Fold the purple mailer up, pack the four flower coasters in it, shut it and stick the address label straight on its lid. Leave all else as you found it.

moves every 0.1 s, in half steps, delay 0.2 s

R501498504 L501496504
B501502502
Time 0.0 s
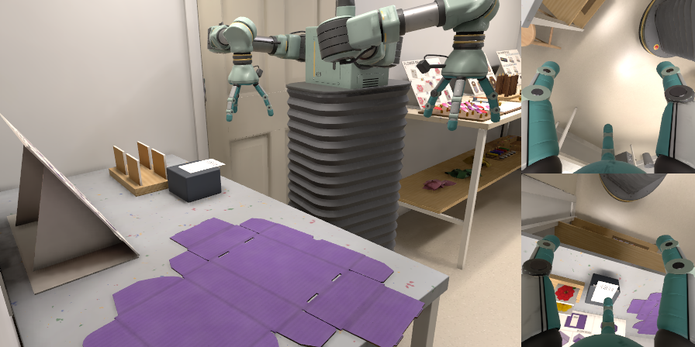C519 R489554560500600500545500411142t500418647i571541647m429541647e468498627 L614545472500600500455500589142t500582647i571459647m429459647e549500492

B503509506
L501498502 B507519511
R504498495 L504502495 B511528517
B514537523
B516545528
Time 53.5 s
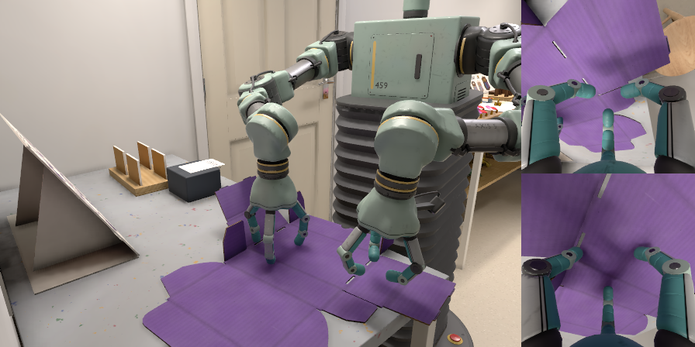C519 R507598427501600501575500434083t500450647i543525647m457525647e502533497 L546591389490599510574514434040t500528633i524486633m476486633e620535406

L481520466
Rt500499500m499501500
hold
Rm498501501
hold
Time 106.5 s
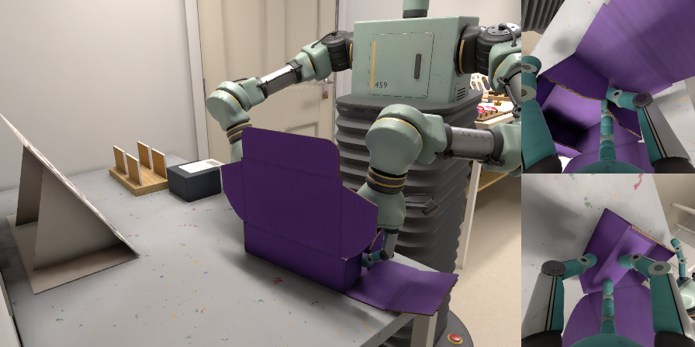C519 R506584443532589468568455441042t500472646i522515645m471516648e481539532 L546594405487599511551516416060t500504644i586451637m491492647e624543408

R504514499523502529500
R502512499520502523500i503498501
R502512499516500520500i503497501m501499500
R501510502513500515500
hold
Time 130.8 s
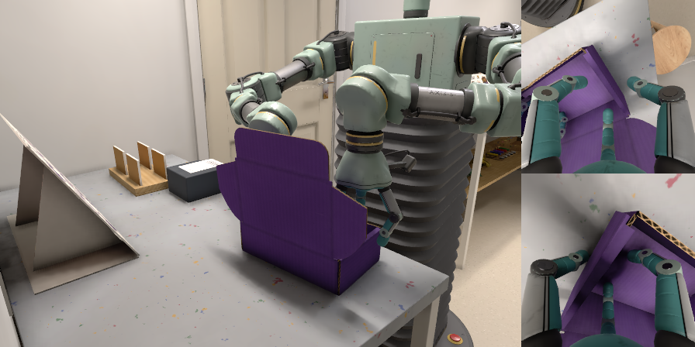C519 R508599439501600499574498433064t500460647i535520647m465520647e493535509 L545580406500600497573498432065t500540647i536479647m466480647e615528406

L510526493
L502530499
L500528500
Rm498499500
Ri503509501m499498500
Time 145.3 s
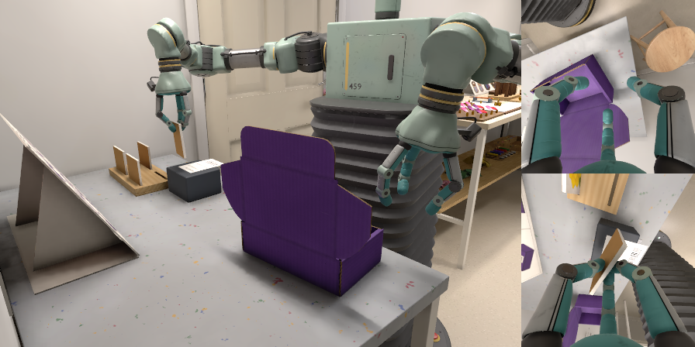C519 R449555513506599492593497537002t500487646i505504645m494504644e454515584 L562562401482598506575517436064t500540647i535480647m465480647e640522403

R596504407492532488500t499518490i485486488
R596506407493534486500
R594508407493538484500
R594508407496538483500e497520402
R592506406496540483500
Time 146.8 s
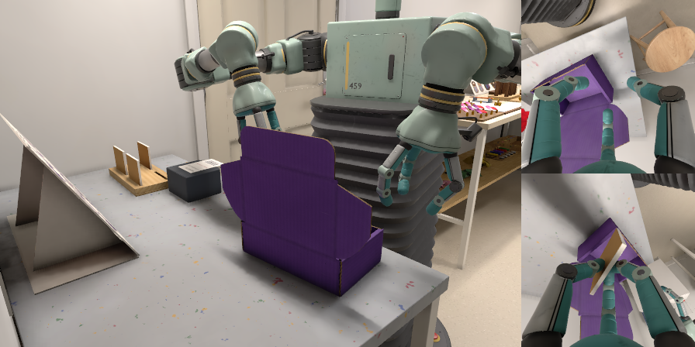C519 R508557448524594476585468459002t500487646i505504645m494504644e461518519 L562562401482598505575517436064t500540647i535480647m465480647e640522403

R586492401505526489500
R584508405505524489500
R576522414504524491500
R551522443502518494500
R526512474
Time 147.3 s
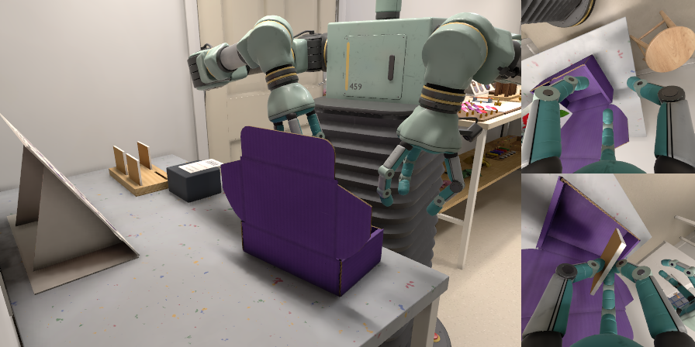C519 R527557426527593476572463441002t500487646i505503645m494504644e476516498 L562563401482598506575517436064t500540647i535480647m465480647e641522403

R505500498
hold
Rt499518490i487485489
Rt499518490
Rt499518490i488485489
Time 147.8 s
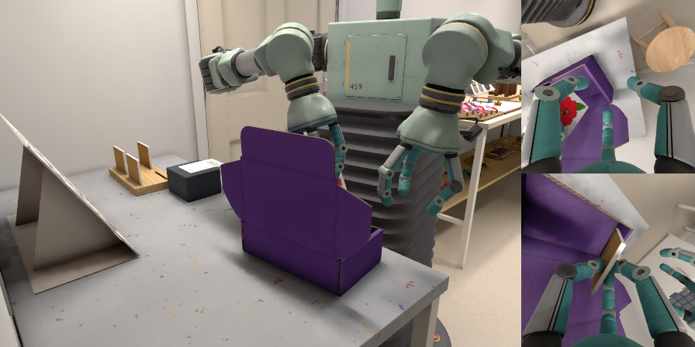C519 R532559421527593475568463437002t500487646i505503645m494504644e479517494 L562562401482598506575517436064t500540647i535480647m465480647e640522403

R498496504t499518490m515490489
Rt499518490
R496496505t499518490 L500496504
Rt499518490m515489489
Rt499518490
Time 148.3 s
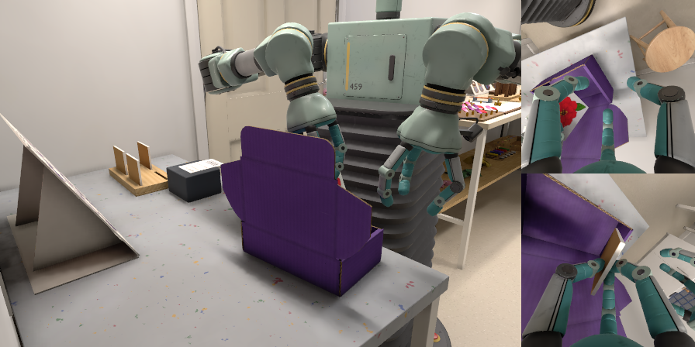C519 R532559421527593475568463437002t500487646i506503646m495504644e479517495 L562563401482598506575517436064t500540647i535480647m465480647e641522403

Rt499518490
Rt499518490i488486490
R500512500499500497500t499518490
R500540496495500496500t499518490m514488488
R499568491492500493500t499518490
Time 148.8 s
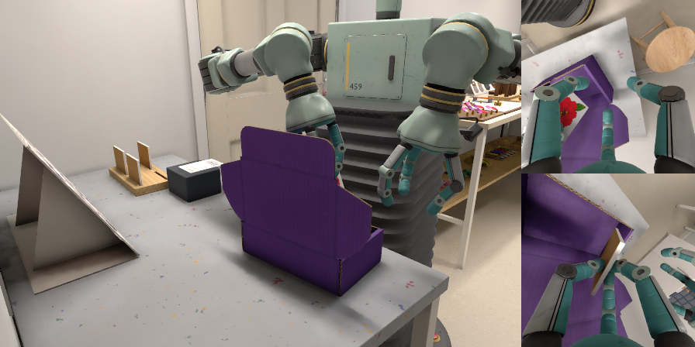C519 R531559421527593474568462437002t500486646i506503646m495504644e479518495 L562562401482598506575517436064t500540647i535480647m465480647e641522403

R500580489490500492500t499518490e511590509
R500580489491500490500t499519490e512586513
R503574493492500493500t499519490e514578514
R504560495494500493500t499519490
R503544499495500496500t499519489i489486490
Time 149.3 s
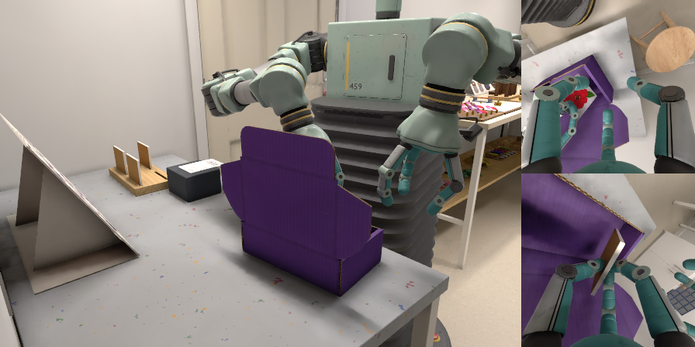C519 R532574418533590470566456439002t500486646i506503646m495504644e480531497 L562563401482598506575517436064t500540647i535480647m465480647e641522403

R501528503t499519489
R500516504t499519489i489487491m515488487
R498508504t499519489
Rt499519489m514487487
Rt499519489
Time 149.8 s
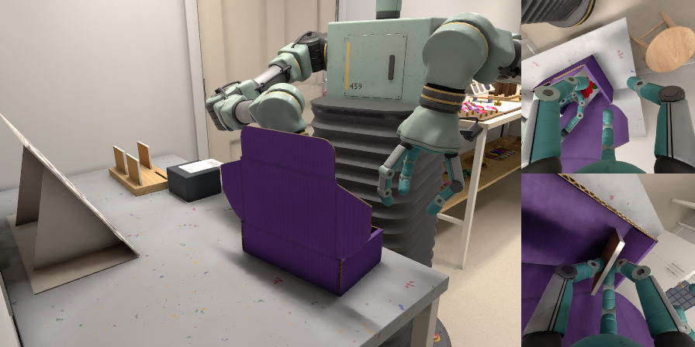C519 R532583417535588468565453440002t500486646i506503646m495504644e481540499 L562562401482598506575517436064t500540647i535480647m465480647e641522403

Rt499519489i490487491
Rt499519489
Rt499519489
R500498504t499510495i495493496m508493494
R498500506t500501500i499500500m501500500
R494502509t500499500i501501500m499501500
R490504513497500503500t500498500i502501500m498501500
R486510518t500497499i503501499m497501499
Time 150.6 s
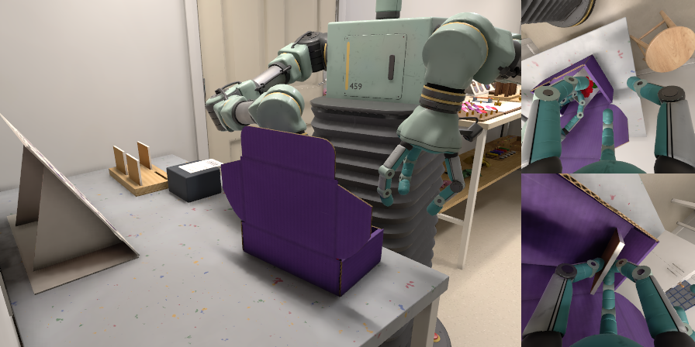C519 R532584417535588468565453440004t500485647i507504646m494505644e481540500 L562562401482598506575517436064t500540647i535480647m465480647e641522403

R483516521496500505500t500493499i510505500m492504500
R480524522496500505500t500483499i518510500m483509502
R482530523496500505500t500479499i518511501m482510503
R481536520496500505500t500481499m486508502
R486538518498500506500t500488499m492504501
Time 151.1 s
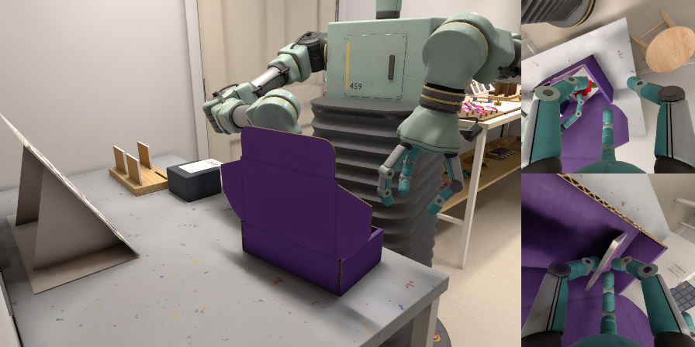C519 R528587421532588466566453441031t500471646i519510646m483511645e478544504 L562562401482598506575517436064t500540647i535480647m465480647e641522403

R487534516501500507500
R490526515504502510500t500501500
R488514514508502512500t500509501
R487506516510502513500t500510502
R490480515512502513500t500508502
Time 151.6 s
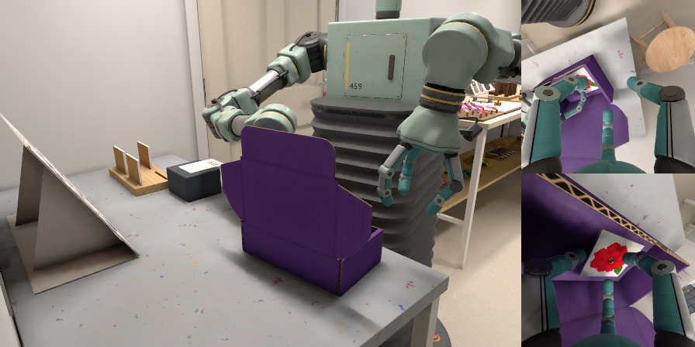C519 R525595424527590466568457441054t500459645i528516647m472516647e478546507 L562562401482598506575517436064t500540647i535480647m465480647e641522403

R495440513514502514500t500505501
R501402509514502514500t500501500
R505386509514500514500t500499500
R493394523512496513500
R466410547507486514500
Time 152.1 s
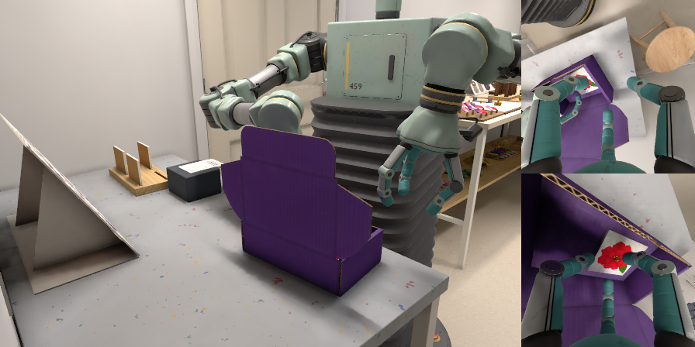C519 R523588426518595473571469437048t500469647i528516647m472516647e477537502 L562563401482598506575517436064t500540647i535480647m465480647e641522403

R435436575501482513500
R417464594497480512500
R407488602497484512500e431500601
R405500602498486510500e437510608
R405506602500484511500e444514611
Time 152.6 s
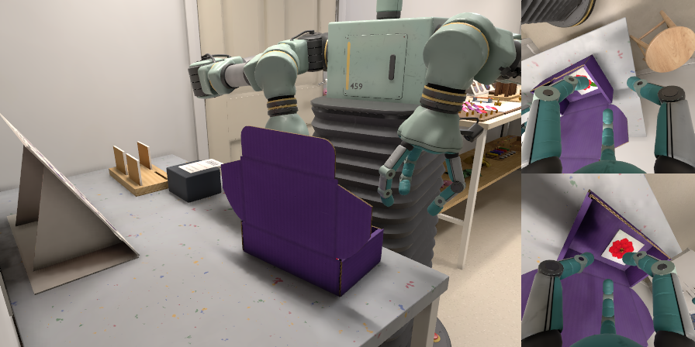C519 R513570439510597478580479443049t500468647i528516647m472516647e466521512 L562562401482598506575517436064t500540647i535480647m465480647e640522403

R404508599499482513500e451512616
R402508598501480513500e460512615
R401504596501476513500
R399502595504472512500
R396498592504468512500
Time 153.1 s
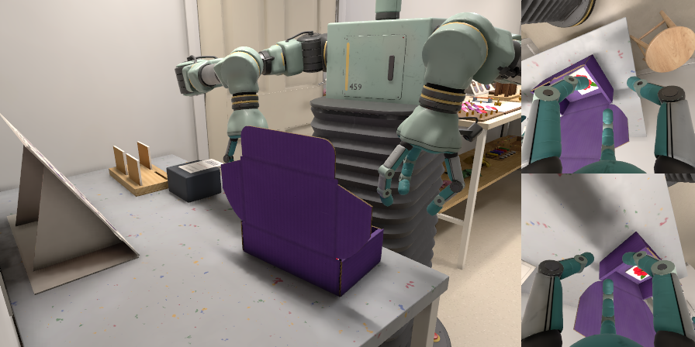C519 R491572460504597478588486455049t500468647i528516647m472516647e455523538 L562562401482598506575517436064t500540647i535480647m465480647e641522403

R394492591506464511500
R393488588508460512500
R392482586509458510500
R393480584509456510500
R391476581510454508500
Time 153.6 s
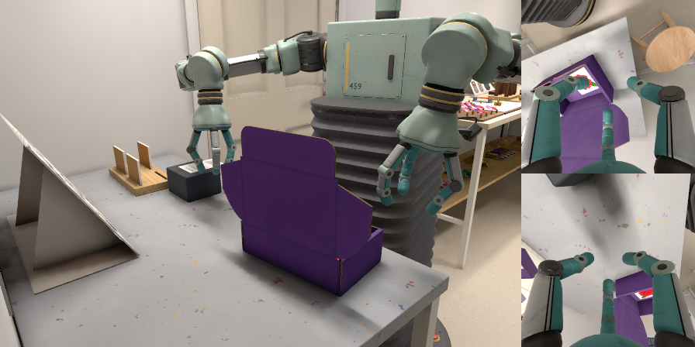C519 R468571480501598482598495479049t500468647i528516647m472516647e452522561 L562562401482598506575517436064t500540647i535480647m465480647e641522403

R391474581510454506500
R391474581510454506500
R391474583510456506500
R393476584510456506500
R393478584511456505500
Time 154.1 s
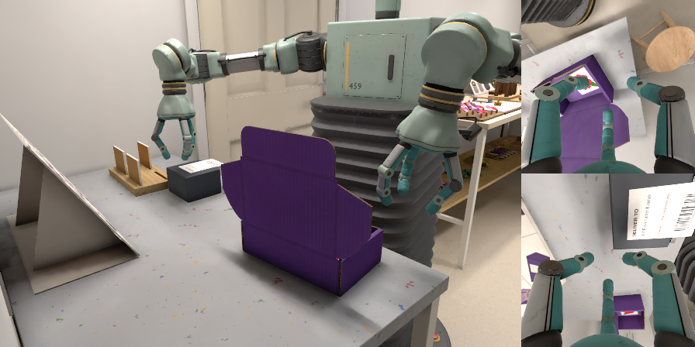C519 R444567498501599489599501513049t500468647i528516647m472516647e453518575 L562562401482598506575517436064t500540647i535480647m465480647e641522403

R394482584509456504500
R394488584510458502500
R397506583508458501500
R404528577507458503500
R428536561507464505500
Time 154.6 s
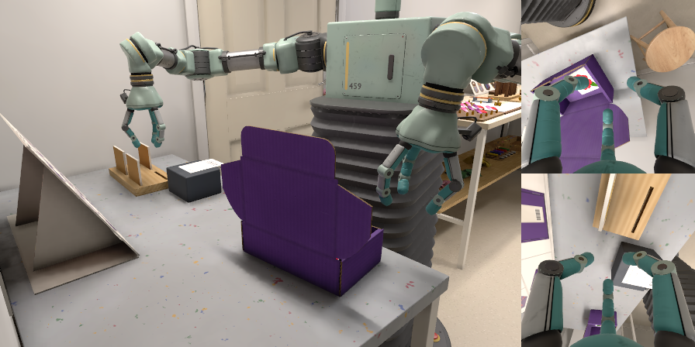C519 R420563517501600496590500544049t500468647i528516647m472516647e453517579 L562562401482598506575517436064t500540647i535480647m465480647e641522403

R460526535505478504500
hold
hold
R504496500
hold
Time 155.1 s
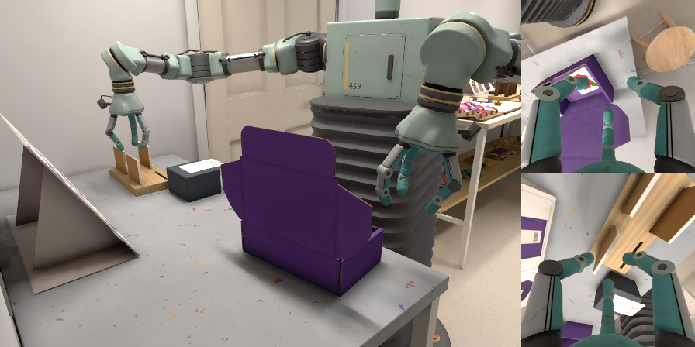C519 R407569526501600500580499560049t500468647i528516647m472516647e454520579 L562562401482598506575517436064t500540647i535480647m465480647e641522403

hold
hold
R504496500
hold
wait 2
R502518501t500505500i496498500m504498500
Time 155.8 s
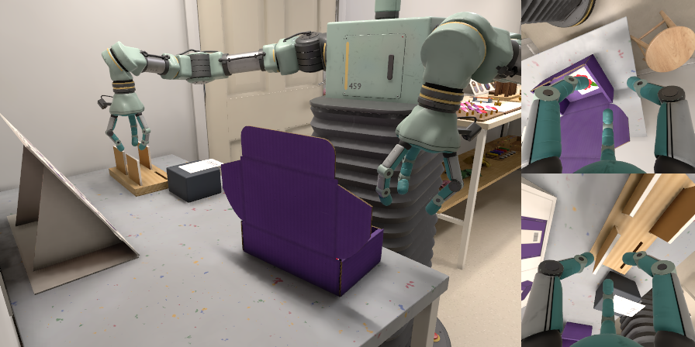C519 R408569526500600500580500560049t500468647i528516647m472516647e454520579 L562562401482598506575517436064t500540647i535480647m465480647e641522403

R502538501t500506500i496497500
R502550501t500506500i496497500m504497500
R502546501t500506500i495497500m504497500
R504536502t500506500i495497500m504497500
R504526502t500506500i495498500m505498500
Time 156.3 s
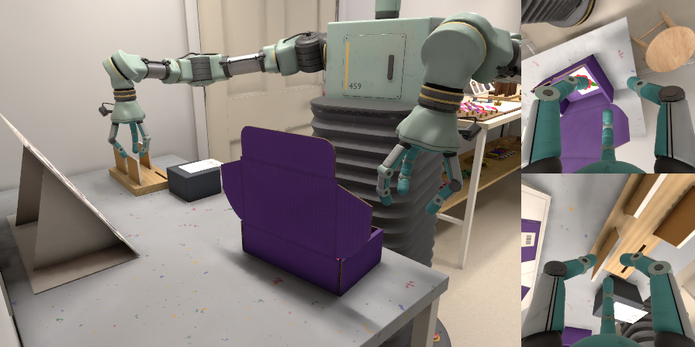C519 R407576526500600500580500560037t500475647i524513647m476513647e454523579 L562562401482598506575517436064t500540647i535480647m465480647e641522403

R504516502t500506500i495497500m505498500
R503510499t500506500i495497500m505498500
Rt500506500i495497500m504497500
R503500499t500506500i495497500m504497500
Rt500506500i495497500m504497500
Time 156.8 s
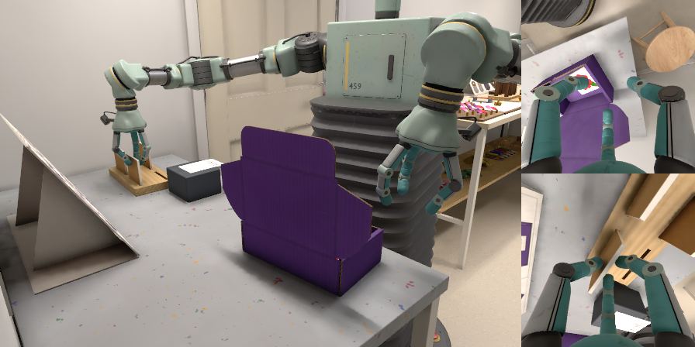C519 R408581526500600500580500560020t500484647i516509647m483510647e454525579 L562562401482598506575517436064t500540647i535480647m465480647e641522403

R504498502t500506500i495497500m505497500
Rt500500499i495497499m505497499
Ri494496499m500500499
Ri494496499
Ri495496499
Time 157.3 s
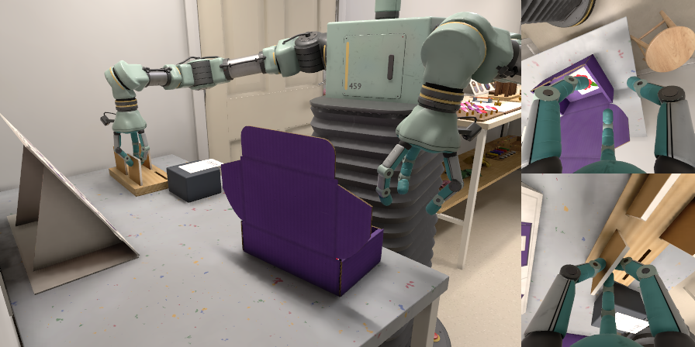C519 R408581526500600500580500560011t500486647i510507647m488507647e454525580 L562562401482598506575517436064t500540647i535480647m465480647e641522403

Ri495496499
Rt500505498i495496496m505497498
Rt500512494i487491491m513492493
Rt500518491i481487485m519489488
R502488501t500518490i482487485m516490489
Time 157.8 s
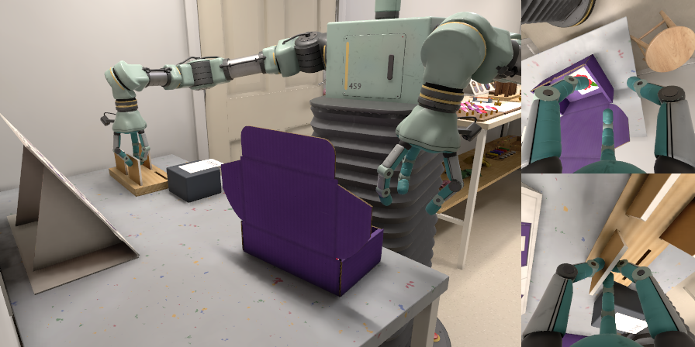C519 R408581526500600500580500560005t500487647i505505646m490506645e454525580 L562562401482598506575517436064t500540647i535480647m465480647e641522403

R502478501i483487486m515490489
R504462502
R504446502i484487487
R504428500
R508416497500502500500
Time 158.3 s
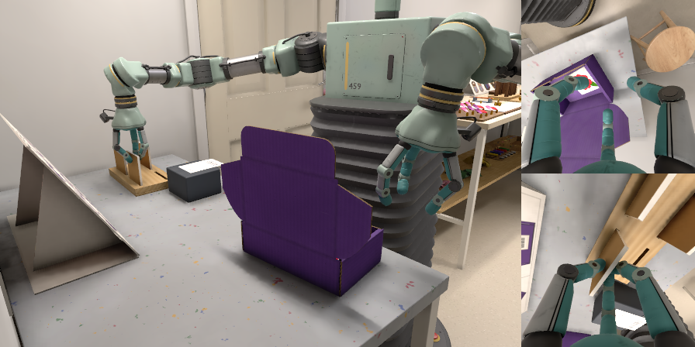C519 R408577526500600500580500560002t500488646i504505645m492505643e454523580 L562562401482598506575517436064t500540647i535480647m465480647e641522403

R528414475502512496500
R551420449503522493500
R575438422506526491500
R590458411507524492500
R598474408507522492500
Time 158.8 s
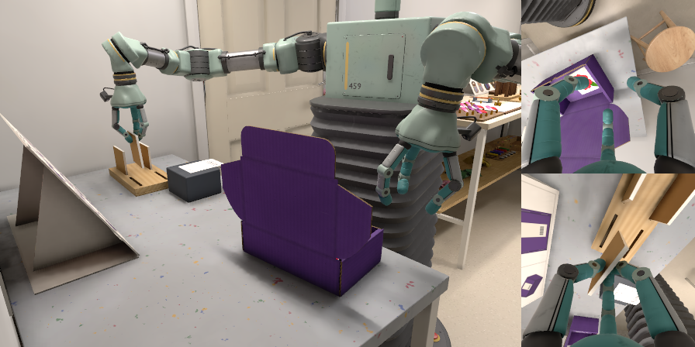C519 R414560519503600501585497552002t500488646i503505645m492505643e452516575 L562562401482598505575517436064t500540647i535480647m465480647e641522403

R600484407507522492500
R602488410507524492500
R603494410507524492500
R605496411507524494500i485486487m515491490
R605498411505524493500
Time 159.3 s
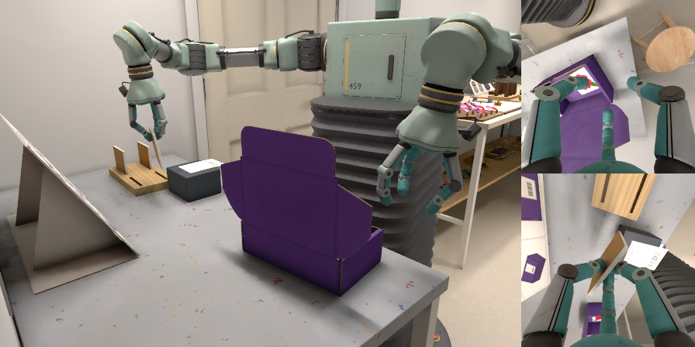C519 R436557499509599506593489536002t500488646i503505645m492505643e451511562 L562562401482598506575517436064t500540647i535480647m465480647e641522403

R606498414505526493500
R606500416505528493500
R609502419505528493500
R609502419505530493500
R610502421502532494500
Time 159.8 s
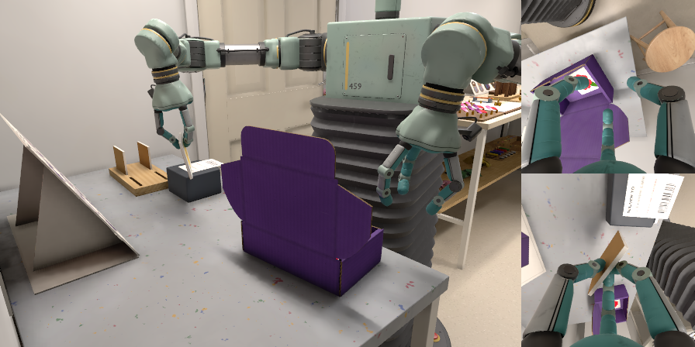C519 R459558480515599508597484517002t500488646i504505645m493505643e452508545 L562562401482598506575517436064t500540647i535480647m465480647e641522403

R610500421502534494500
R611498424500536494500
R613498425499536493500
R610496426497538492500
R610494426497540492500t500518490i486486488e532506427
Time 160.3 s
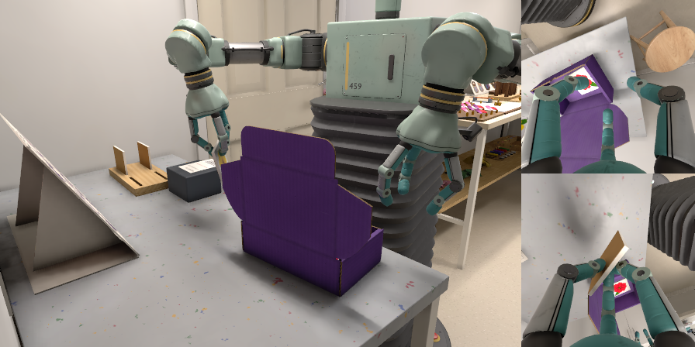C519 R483558462521598505597480491002t500487646i504505645m493505643e457506528 L562562401482598506575517436064t500540647i535480647m465480647e641522403

R608490425494544493500
R611488424492544493500
R608484421490544492500
R604482419489542491500
R601484416486542492500
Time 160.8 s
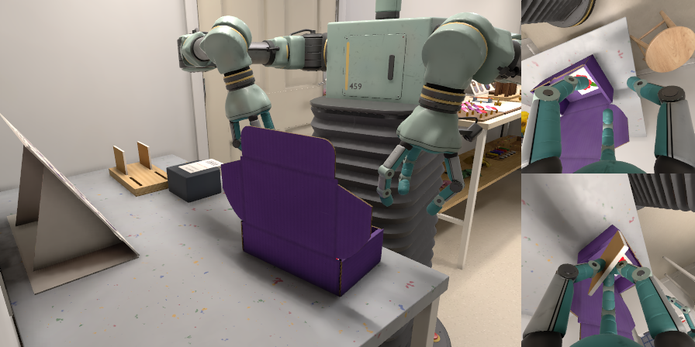C519 R507557445526596494589474462002t500488646i504505645m493505643e464506513 L562562401482598506575517436064t500540647i535480647m465480647e641522403

R597490414486540492500
R591508414487538490500
R581524418489536491500
R552524446491524494500
R525512476
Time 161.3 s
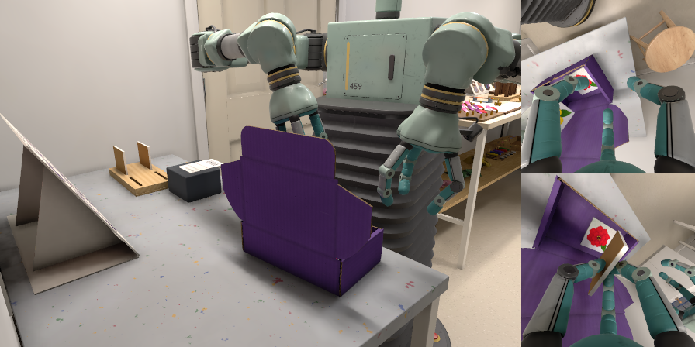C519 R526556427528594479574465442002t500488646i504505645m493505643e473505501 L562562401482598506575517436064t500540647i535480647m465480647e641522403

R503500497496504498500
hold
hold
R499524497497500497500
R497550492495500496500
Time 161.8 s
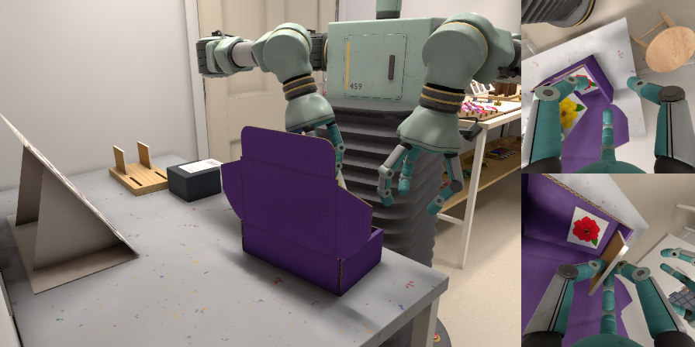C519 R531559421528593474568462437002t500488646i504505645m493505643e477508496 L562562401482598506575517436064t500540647i535480647m465480647e641522403

R496572488492500493500i487485488
R496572488492500493500
R499570491490500492500
R502564494492500493500
R503550499494500493500
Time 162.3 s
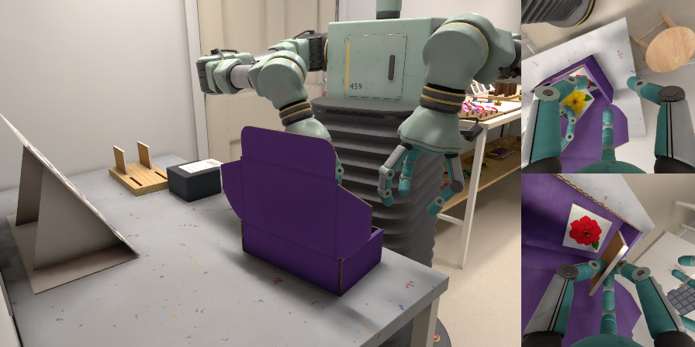C519 R531571418532590471566457439002t500487646i504505645m493505643e477518497 L562563401482598506575517436064t500540647i535480647m465480647e641522403

R502534501
R501520503498500499500
R500512504
hold
hold
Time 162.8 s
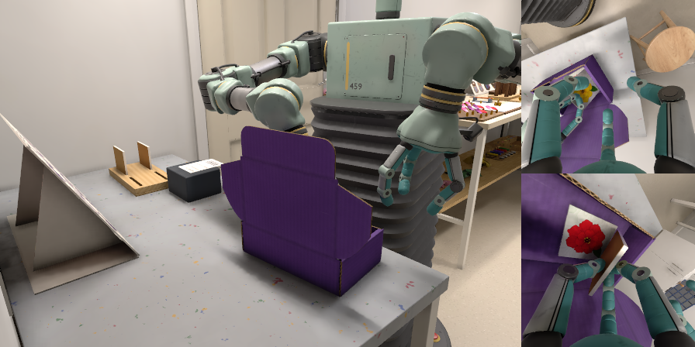C519 R531581417535588468565453440002t500487646i504505645m493505643e477528499 L562562401482598506575517436064t500540647i535480647m465480647e641522403

hold
hold
hold
R498498504
R498496506t499519489i488485489
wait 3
R498498506t500514492i490490492m511493493
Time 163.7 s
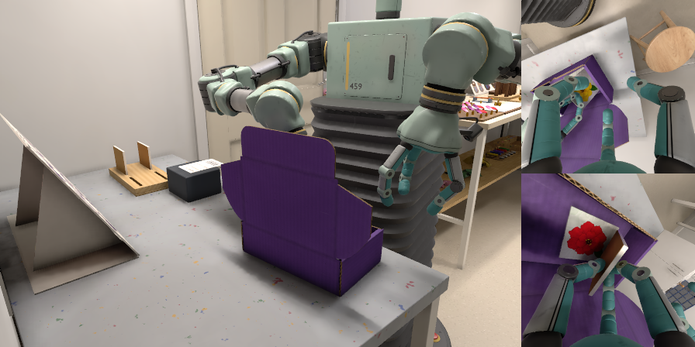C519 R531582418535588468565453440002t500487646i504505645m493505643e477529499 L562562401482598506575517436064t500540647i535480647m465480647e641522403

R495500507t500505498i497496498m504498498
R491504511497500501500t500499500i501500500m499500500
R488506514497500503500t500498500i502501500m498501500
R484514519497500503500t500497500i503501500m497501500
R482520523496500505500t500497499i503502500m497502500
R482528523t500488499i516508500m488507501
